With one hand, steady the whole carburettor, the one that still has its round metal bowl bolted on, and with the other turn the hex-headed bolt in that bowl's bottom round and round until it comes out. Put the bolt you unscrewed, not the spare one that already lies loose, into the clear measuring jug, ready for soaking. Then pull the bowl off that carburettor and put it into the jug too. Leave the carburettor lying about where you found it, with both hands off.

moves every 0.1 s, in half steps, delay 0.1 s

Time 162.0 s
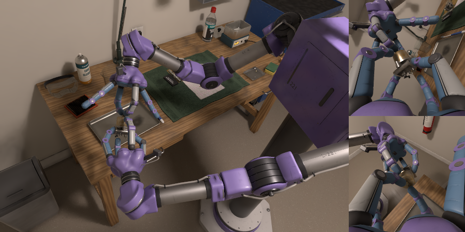C548 R469675402492565424445560557011t500485663i645500659m500516663r355500659 L469684391474500597592532524038t500527676i560500679m500469679r441500678

Rt500505500m500494500
Rt500500499m500494500
Rt500499499m500497499
Rt500510492i499500501m500486488r501500501
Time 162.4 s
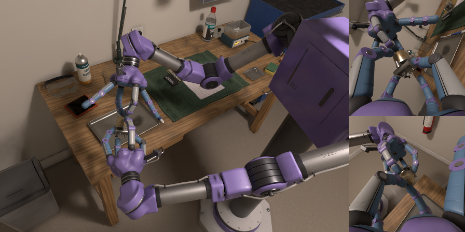C548 R469675402492565424445560557004t500487664i645500659m500511664r355500659 L469684391474500597592532524038t500527676i560500679m500469679r441500678

Rt500520484i496500504m500476476r504500504
Rt500525477i492500507m500468464r508500507
Ri491500507m500467463r509500507
Rt500525477i492500506m500466463r508500506
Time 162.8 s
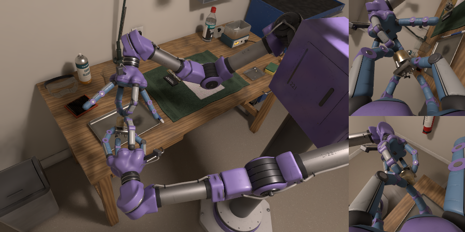C548 R469675402492565424445560557004t500488663i639500663m500511664r361500663 L469684391474500597592532524038t500527675i560500679m500469679r441500678

Ri492500506r508500506
R499504496i492500505m500466462r508500505
R500508490500500498500
R499514486501500496500
